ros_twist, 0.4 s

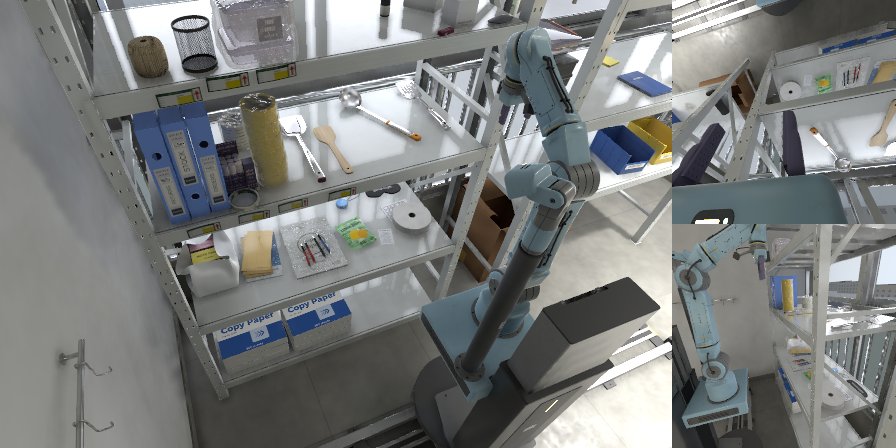R 329 -22 1406, 0 0 -100, 0 100 0, 72. Base. Camera -438 759 2036, 64 -25 -72, -35 -94 0

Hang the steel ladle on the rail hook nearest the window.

twist: {linear: {x: 0.000, y: 0.000, z: 0.000}, angular: {x: 0.00, y: 0.00, z: 0.00}}
gripper: {position: 0.072}
cmd_vel: {linear: {x: -0.005, y: 0.187}, angular: {z: -0.002}}
